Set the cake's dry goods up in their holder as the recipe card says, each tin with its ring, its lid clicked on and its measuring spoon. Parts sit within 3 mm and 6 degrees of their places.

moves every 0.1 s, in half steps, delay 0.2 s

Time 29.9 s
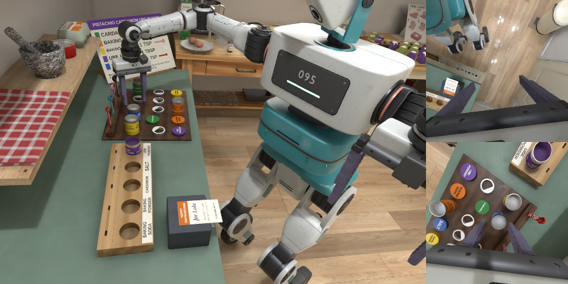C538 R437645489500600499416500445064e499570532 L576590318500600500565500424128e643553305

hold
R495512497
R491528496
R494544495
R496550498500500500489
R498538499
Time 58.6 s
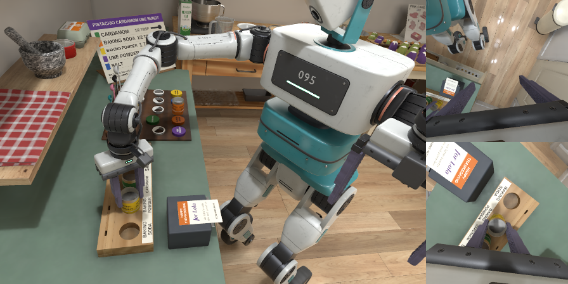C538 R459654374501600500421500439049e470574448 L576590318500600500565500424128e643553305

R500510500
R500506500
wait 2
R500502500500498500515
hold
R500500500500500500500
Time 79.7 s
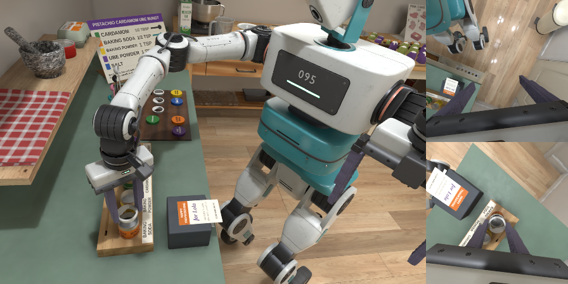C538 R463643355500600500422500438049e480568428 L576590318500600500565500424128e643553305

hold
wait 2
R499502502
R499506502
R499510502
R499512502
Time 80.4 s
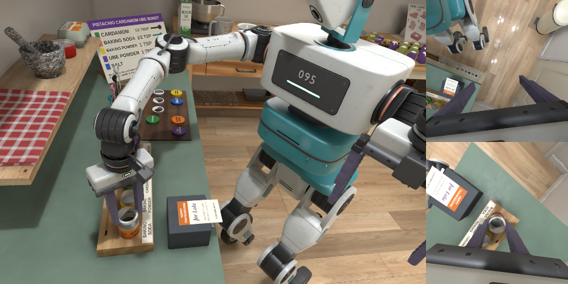C538 R463645355500600500422500437049e480569428 L576590318500600500565500424128e643553305

R499512502
R500512500
R500512500
R500512500
R500510500
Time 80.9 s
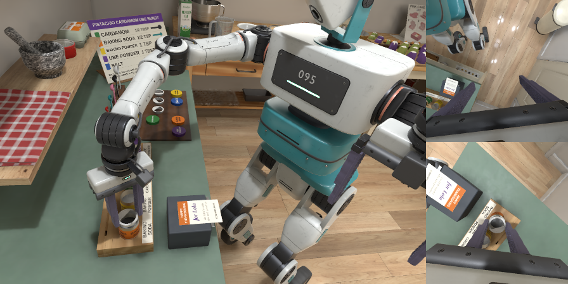C538 R463648355500600500422500437049e479570428 L576590318500600500565500424128e643553305

R500508500
hold
hold
R500502500500500500515
R500500500500500500512
hold
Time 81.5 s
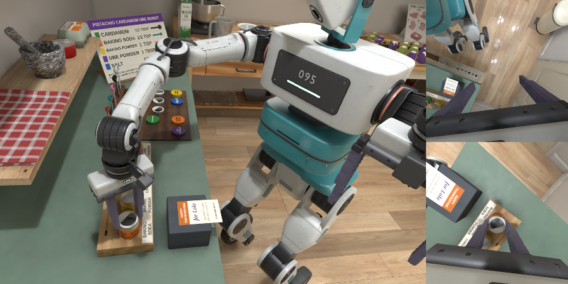C538 R463650355500600500422500437049e480571428 L576590318500600500565500424128e643553305

hold
hold
hold
hold
R499488502
R500474509
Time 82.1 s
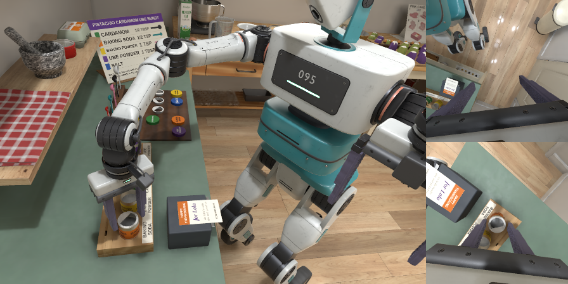C538 R463650355500600500422500437061e480571428 L576590318500600500565500424128e643553305

R499472538
R497478568e462472571
R495484589
R496490601
R497496608
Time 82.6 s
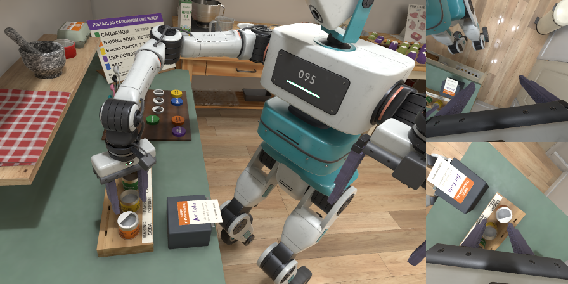C538 R463644366500600499422499437061e475566437 L576590318500600500565500424128e643553305

R497498608
R495500607
R495502607
R495502607
R497504608501502498500
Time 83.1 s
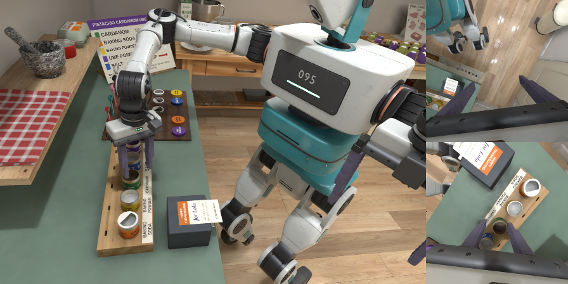C538 R461643395500600499422499438061e467564467 L576590318500600500565500424128e643553305

R497506608
R495506607e527502594
R495504607503500499500
R496504606
R496506606
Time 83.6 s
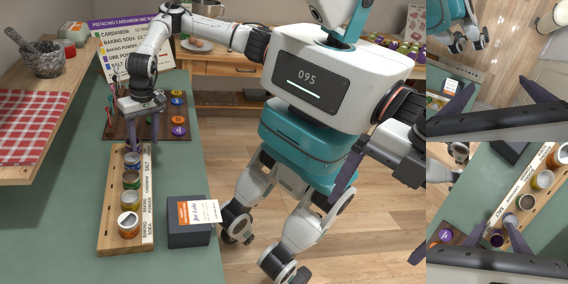C538 R460644425500600499421499438061e472565496 L576590318500600500565500424128e643553305

R495506607
R495506607
R496506606
R496506606
R496508606
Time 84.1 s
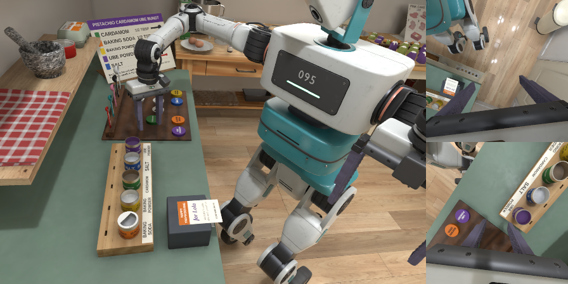C538 R459646454500600499421499438061e487569521 L576590318500600500565500424128e643553305

R496510606502502501500
R495512605e573516546
R495514605e569518537
R496518606e563514530
R496522601e557508524
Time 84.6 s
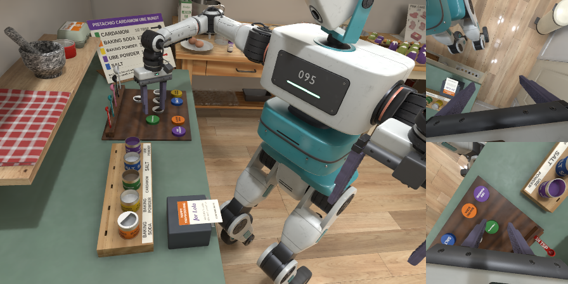C538 R458648484500600499421499439061e507574538 L576590318500600500565500424128e643553305

R495526594e546508516 Le502494501
R496530574e531508509
R497534555
R500530531
R499520511
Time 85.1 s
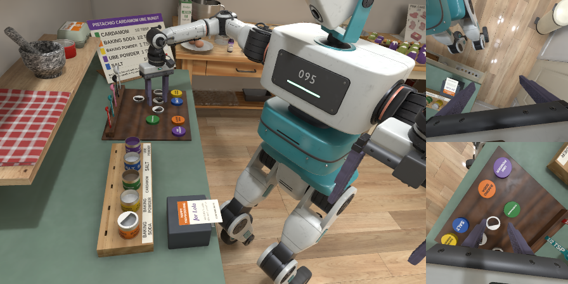C538 R457655508500600499421499439061e522577544 L576590319500600500565500424128e643553305

R499512502
hold
hold
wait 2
R500508500
R502516501
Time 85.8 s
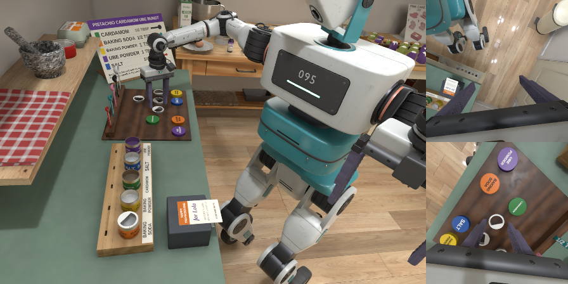C538 R457659511500600500421500439061e522577544 L576590318500600500565500424128e643553305

R502524501
R502526501500500500492
R500520500
R500512500
R500506500
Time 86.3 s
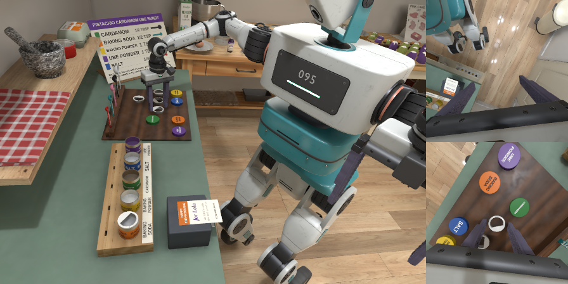C538 R457664511500600500421500439061e521576544 L576590318500600500565500424128e643553305

R500502500
hold
R500500500500500500460
R500500500500500500460
R500500500500500500490
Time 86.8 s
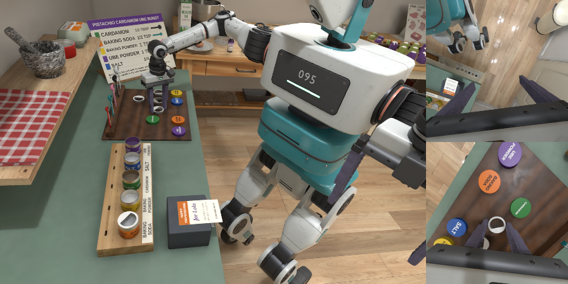C538 R457666511500600500421500439053e521576544 L576590318500600500565500424128e643553305

R500500500500500500490
R500500500500500500490
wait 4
R500486496
R500472487e502502501
R503464459e491506496
R502462429
R501464409
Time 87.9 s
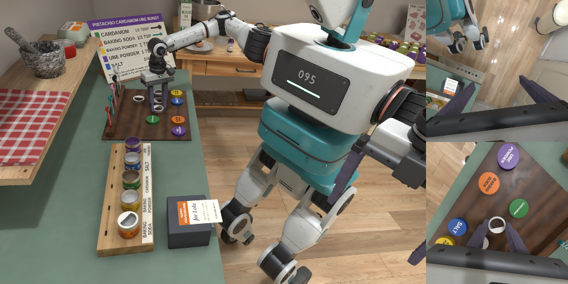C538 R457663509500600500421499439049e521576544 L576590318500600500565500424128e643553305

R502468398
R502468394e437492473
R501470395e434490467
R501474395e429486458
R502474394e427482450
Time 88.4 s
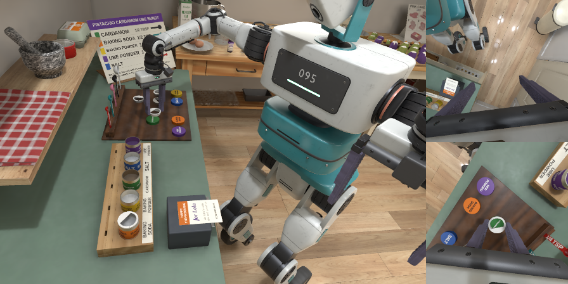C538 R457653485500600500421500439049e509574539 L576590318500600500565500424128e643553305

R502476394498500499500
R502476394
R502476394
R500476393
R502478394e444468416
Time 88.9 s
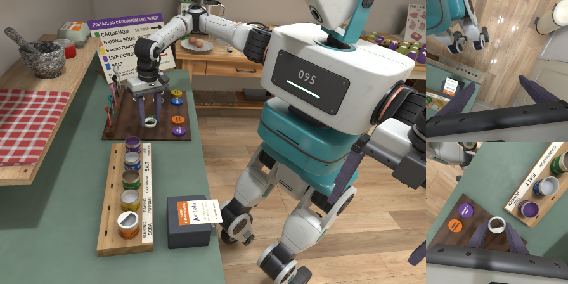C538 R458646455500600500421500439049e488570523 L576590318500600500565500424128e643553305

R502478394e449470410
R500476393e457474407
R502478394e464480406
R500478393
R502480394
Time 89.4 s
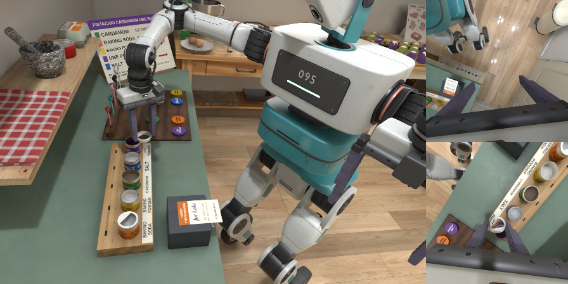C538 R459640426500600500421501439049e473562499 L576590318500600500565500424128e643553305

R503484392
R503486392
R502492394
R499500399
R499512412
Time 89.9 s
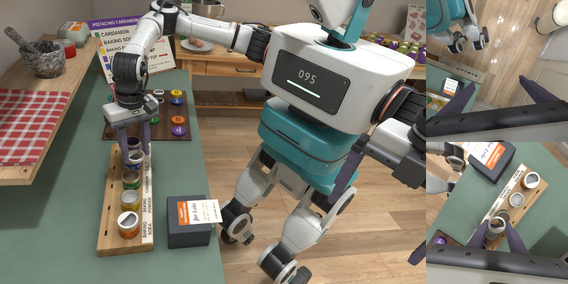C538 R459635396501600500421501439049e468559470 L576590318500600500565500424128e643553305

R499524430
R500538460
R498544486e503516486
R498536499e500510496
R498520499
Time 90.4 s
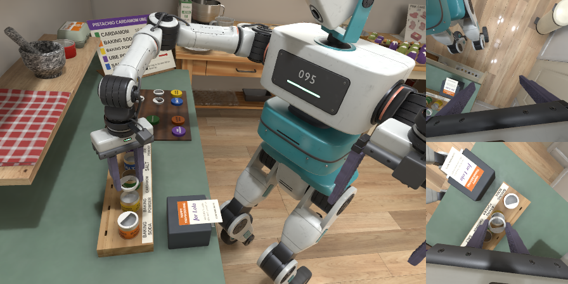C538 R460639374501600500421500439049e471562448 L576590318500600500565500424128e643553305

R500510500
hold
hold
hold
hold
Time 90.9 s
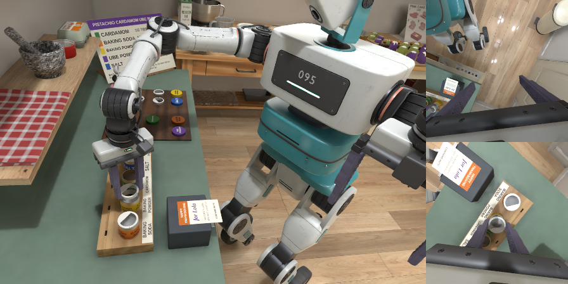C538 R460645374500600499421500439049e471564448 L576590318500600500565500424128e643553305

R499502502
R499508502
R499512502
R498512499
R498510499
R500510500
R500510500
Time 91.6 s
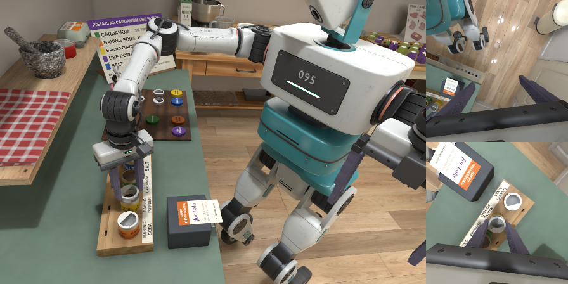C538 R459647375500600500421500439049e471565448 L576590318500600500565500424128e643553305

R500510500
R500512500
hold
R500504500
hold
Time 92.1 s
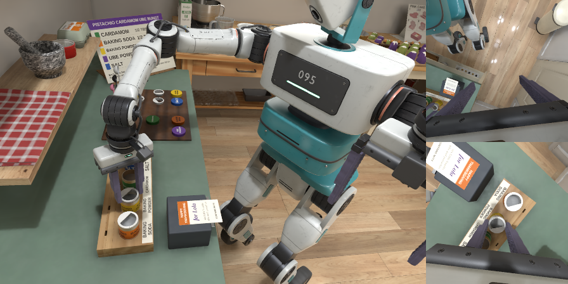C538 R459650374500600499421500439049e471567448 L576590318500600500565500424128e643553305

hold
R500502500500500500514
R500502500500500500512
hold
R500500500
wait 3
R500500500
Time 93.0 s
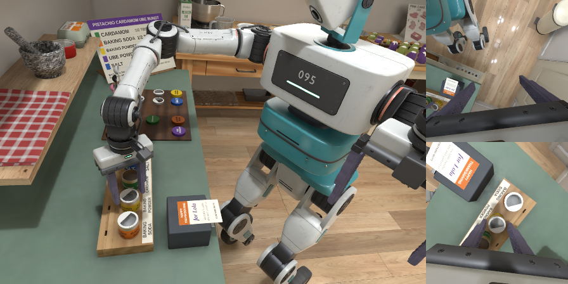C538 R459650374500600500421500439061e471567447 L576590318500600500565500424128e643553305

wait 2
R501486503
R499474511
R493472537
R487476567
R484482590
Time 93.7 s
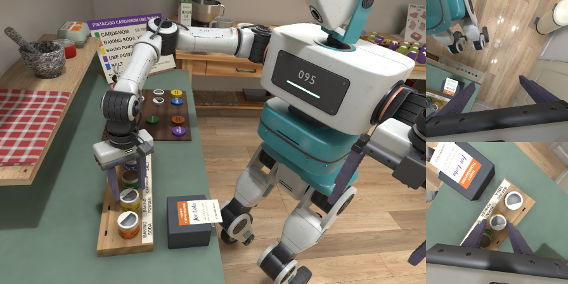C538 R459646376500600499421500439061e470565449 L576590318500600500565500424128e643553305

R483490601
R483496606
R483498606
R483500606e512496596
R482502607
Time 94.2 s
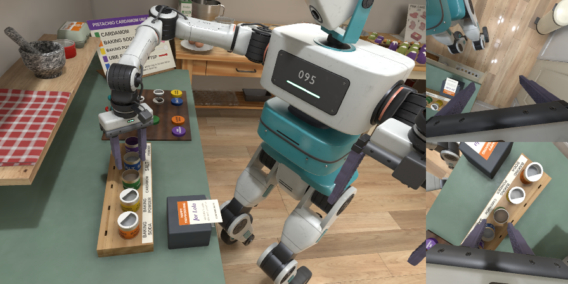C538 R454643403500600499421499439061e468563473 L576590318500600500565500424128e643553305

R480504606
R480506606503498499500
R483506606
R483506606
R483506606
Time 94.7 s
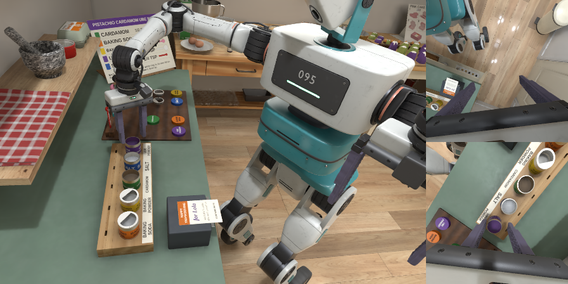C538 R449644432500600499421499438061e473564500 L576590318500600500565500424128e643553305

R481506605
R481506605
R483506606
R483506606
R480506606
